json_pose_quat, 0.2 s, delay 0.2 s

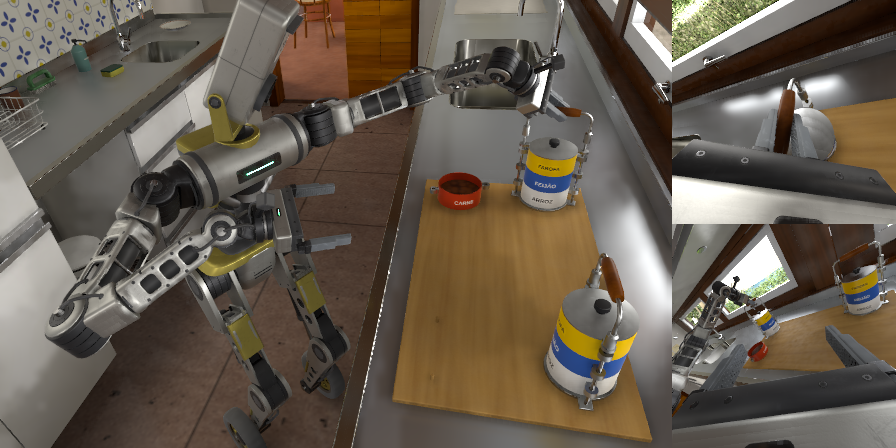R 389 -21 262, 46 88 -11, 83 -47 -30, 110. L 489 616 261, 46 63 -63, 32 -78 -54, 20. Base. Camera 958 -491 791, -62 51 -60, 67 73 -7
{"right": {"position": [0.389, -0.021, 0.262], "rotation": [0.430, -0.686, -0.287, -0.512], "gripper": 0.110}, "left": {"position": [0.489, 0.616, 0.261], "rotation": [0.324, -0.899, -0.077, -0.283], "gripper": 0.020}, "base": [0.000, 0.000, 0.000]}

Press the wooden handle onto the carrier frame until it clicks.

{"right": {"position": [0.389, -0.022, 0.262]}, "left": {"position": [0.489, 0.616, 0.244], "gripper": 0.000}}
